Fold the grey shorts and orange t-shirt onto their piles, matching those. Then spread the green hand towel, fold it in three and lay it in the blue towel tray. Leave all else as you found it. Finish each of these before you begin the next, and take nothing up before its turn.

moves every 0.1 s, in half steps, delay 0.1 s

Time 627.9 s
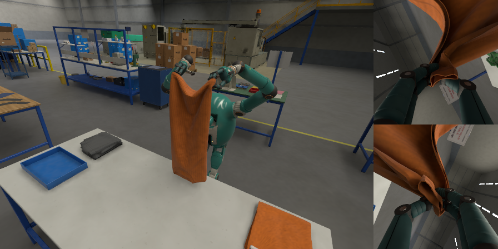C527 R487557497472526407534413466000t500496641i512506645m488505644e467597588 L533557470432526432546587486000t500508645i512498645m488497648e636580527

hold
hold
hold
hold
hold
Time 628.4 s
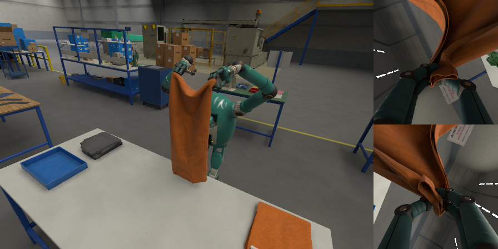C527 R487557497472526407534413466000t500496641i512506645m488505644e467597588 L533557470432526432546587486000t500508645i512498645m488497648e636580527

hold
hold
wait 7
R501500506 L500500507
R502500515501502497500 L500500516503500501500
R503498524 L501498525
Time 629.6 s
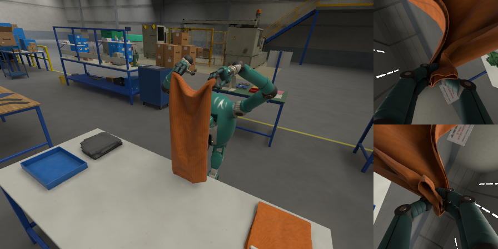C527 R487558498472526407534413465000t500496641i512506645m488505644e466597588 L533558471432526432547587486000t500508645i512498645m488497648e636579528

R504498530499500498500 L502498531501500502500
R504500535 L504500537501500502500e514494512
R504502537501500497500 L504500537
R506502538500500496500 L503500540504500502500
R507500540 L503500540e508506498
